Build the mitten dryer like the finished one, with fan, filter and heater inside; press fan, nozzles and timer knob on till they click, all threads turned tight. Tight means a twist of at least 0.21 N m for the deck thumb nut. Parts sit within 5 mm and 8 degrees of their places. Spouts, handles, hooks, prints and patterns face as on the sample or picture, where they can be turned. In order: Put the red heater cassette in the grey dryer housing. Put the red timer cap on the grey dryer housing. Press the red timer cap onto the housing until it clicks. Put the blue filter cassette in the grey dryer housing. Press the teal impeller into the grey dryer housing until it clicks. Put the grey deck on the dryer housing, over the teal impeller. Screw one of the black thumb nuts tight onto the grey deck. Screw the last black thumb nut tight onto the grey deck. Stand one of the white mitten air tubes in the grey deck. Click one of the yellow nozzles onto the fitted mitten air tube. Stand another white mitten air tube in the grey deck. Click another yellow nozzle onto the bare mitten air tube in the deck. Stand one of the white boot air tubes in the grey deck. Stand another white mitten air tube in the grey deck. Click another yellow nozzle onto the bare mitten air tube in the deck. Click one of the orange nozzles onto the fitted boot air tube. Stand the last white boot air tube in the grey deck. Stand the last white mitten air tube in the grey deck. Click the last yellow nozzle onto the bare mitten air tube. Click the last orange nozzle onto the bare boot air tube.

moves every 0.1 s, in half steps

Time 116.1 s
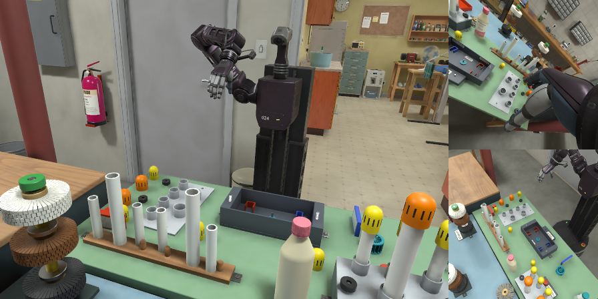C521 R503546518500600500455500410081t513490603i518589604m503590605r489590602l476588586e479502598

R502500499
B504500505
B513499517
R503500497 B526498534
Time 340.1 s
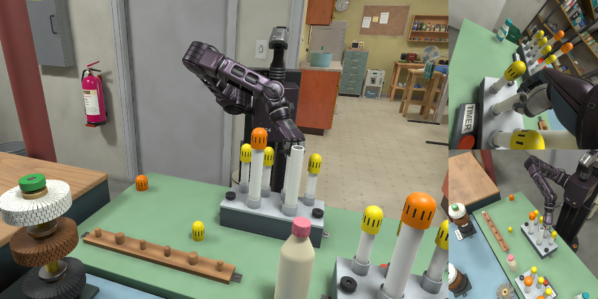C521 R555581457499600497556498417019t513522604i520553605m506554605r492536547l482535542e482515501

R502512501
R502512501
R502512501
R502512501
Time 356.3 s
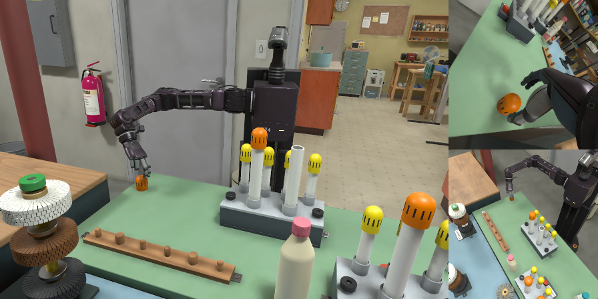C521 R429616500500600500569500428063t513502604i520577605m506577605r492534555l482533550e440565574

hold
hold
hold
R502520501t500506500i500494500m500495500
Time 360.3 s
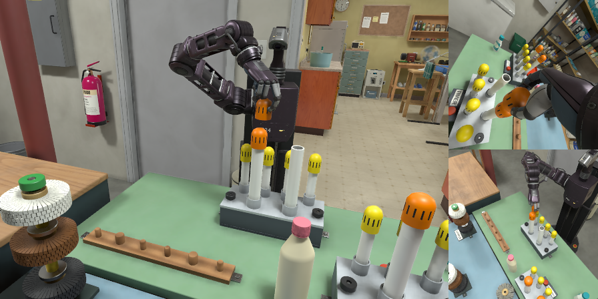C521 R533539448500600501569501428038t512514604i520564605m506564605r491536547l482535543e470517510

R605530449e576492444
R596546455e567506448
R585554460t502517497i498490499e558516450
R561556472
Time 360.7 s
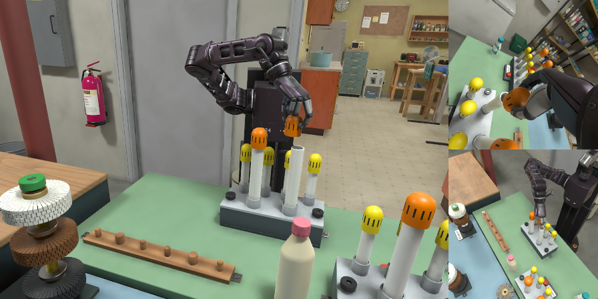C521 R551548439499600501569501428038t513514604i520564605m506564605r491536547l482535543e484517499

R535548485
R516530496
hold
hold
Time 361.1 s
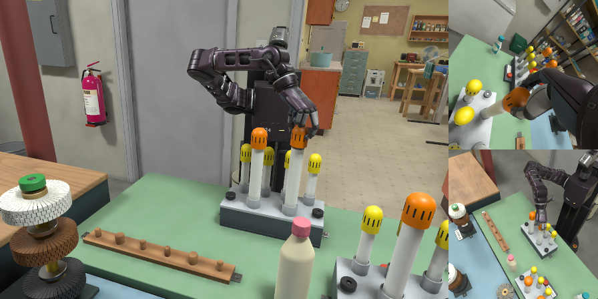C521 R553554437500600501569501428038t513513604i520564606m506564605r491536547l482535543e486520495

hold
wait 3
R503500503
R503500505
hold
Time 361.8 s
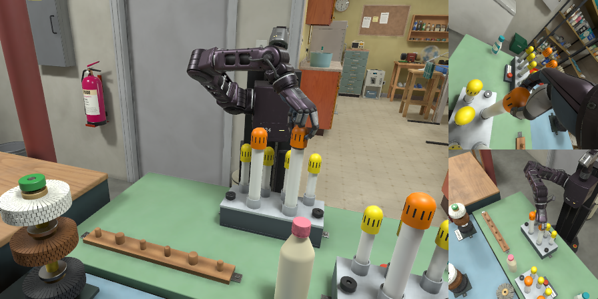C521 R553554437500600501569501428038t513513604i520564606m506564605r491536547l482535543e486520496

hold
R502498501
hold
R502500501501500498500
R502506500507500494500
R500508498508502492500
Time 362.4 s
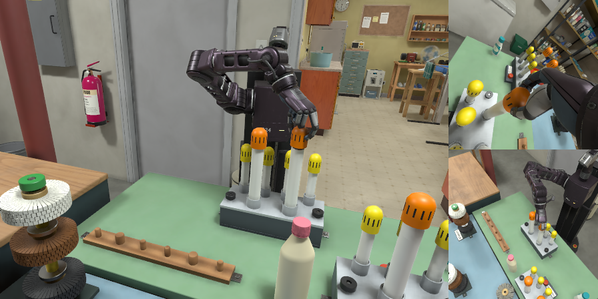C521 R553554437502600503569501428038t513513604i520564606m506564605r491536547l482535543e486520495

R500510498
R500512502501500498500
R503512503
R503512503
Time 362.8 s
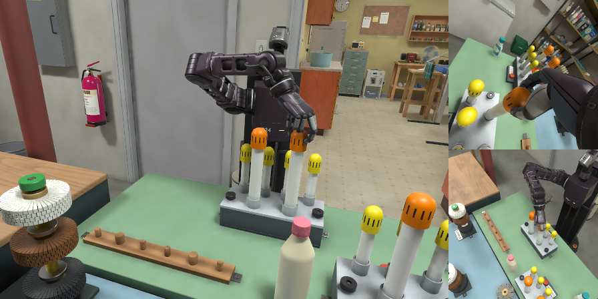C521 R553556437505600505569500428038t513513604i520564606m506564605r491536547l482535543e484522495

R502512501
R502514501
R502516500
R502516500
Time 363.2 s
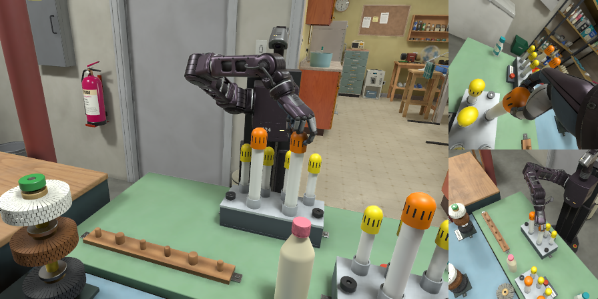C521 R553558437505600505569500427038t513513604i520564606m506563605r491536547l482535543e484523494

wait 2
Rt501521496i499488498m499491498
R502512501t502534489i498482495m499485495l500500501
R503512505t504544481i498476492m499479492
hold
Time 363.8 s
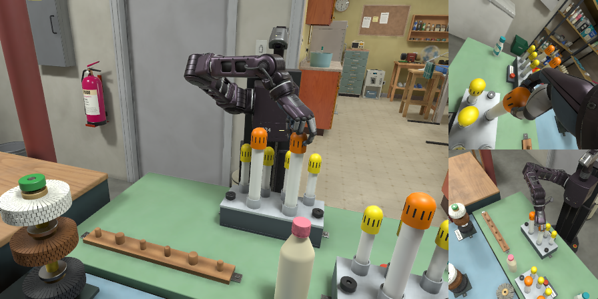C521 R553558438505600504569500427036t512514604i520563605m505563605r491536547l481535543e484523494

R502512501t505544480i498476492m500479492
R502516500l500500499
R502520500m499478492
R502522500
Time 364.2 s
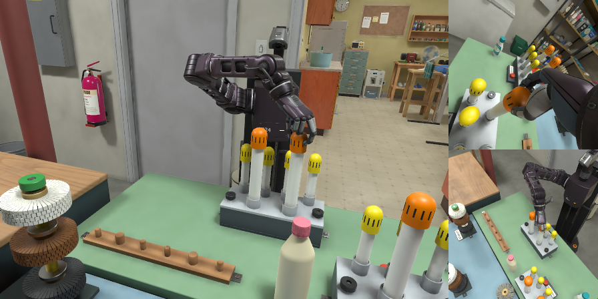C521 R553558438505600504569499427036t512515604i521563605m506563605r491536547l481535543e483523495

R502526500
R502532500
R502536500
R502538500
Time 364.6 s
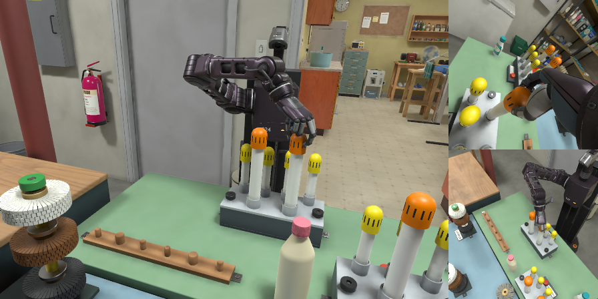C521 R553560438505600504569499427036t512515604i521563605m505563605r491536547l481535542e483524494

hold
hold
hold
hold
R501520496t503524494i498488498m500488497e502500500
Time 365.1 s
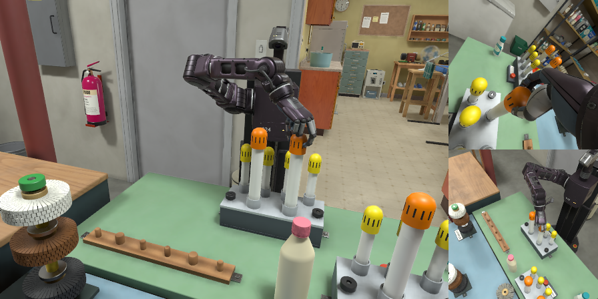C521 R553560439505600503569499427036t512515604i521563605m505563604r491536547l481535542e483524494

R501510496t500501500i500499500m500499500
Rt500498500i500502500m500502500
R501506498t500497500i500504500m500504500
R500488500t500490499i500510500m500510500r500500501l500500501
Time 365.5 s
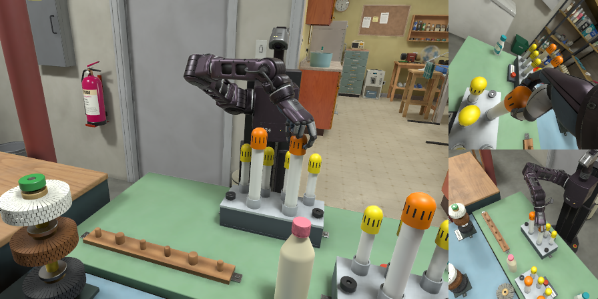C521 R553561438504600505569501427041t511511604i521565605m505565605r491536547l481535542e483524495

R500460502t501487500i499515500m500515501r500499504l501497503
R499438504t501491500i499509500m500509500r500499503l501499503
R495426505t501498500i499503500m500503500r500499505l501499505
R475426506499500502500r500499504l501500504e501472518
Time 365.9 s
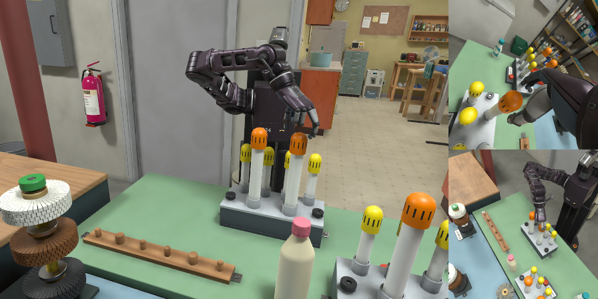C521 R552551438504600505569501427064t512501604i520577605m505577605r491534551l482534546e485521496

R452428508497500503500t500502500r500499504e486474526
R427438512497500503500r500500502l500499502e469484531
R413450514497500503500r500500502l500500501e456494532
R406466513495500505500l500500501e449498536
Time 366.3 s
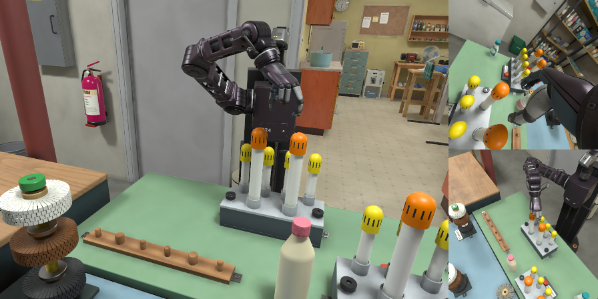C521 R539538440503600503569500428061t512503604i520576605m505576605r491534555l482533549e480517501

R410482512495500505500e452496539
R431494511e461498535
R455500509499500502500
R481502505
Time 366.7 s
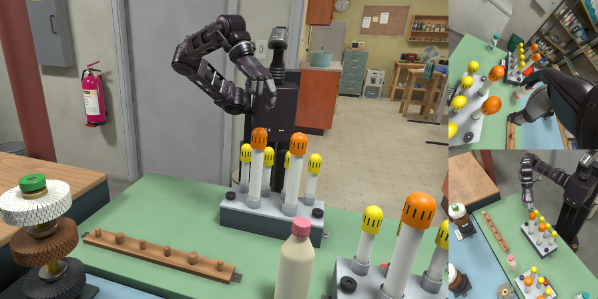C521 R524536441501600500569500428061t512503604i520576605m505576605r491534556l482533550e472517507

hold
hold
hold
hold
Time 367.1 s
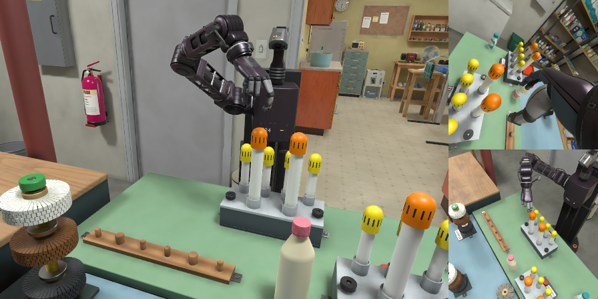C521 R523536441500600500569500428061t512503604i520576605m505576605r491534556l482533550e471517508

hold
hold
hold
hold
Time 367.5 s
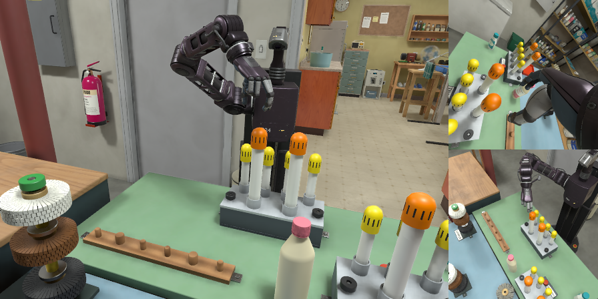C521 R523536441500600500569500428061t512503604i520576605m505576605r491534556l482533550e471517508

hold
hold
hold
hold
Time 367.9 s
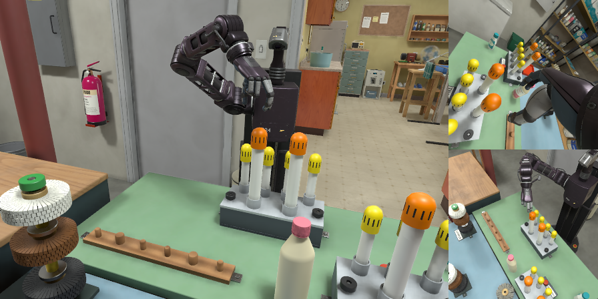C521 R523536441500600500569500428061t512503604i520576605m505576605r491534556l482533550e471517508

done
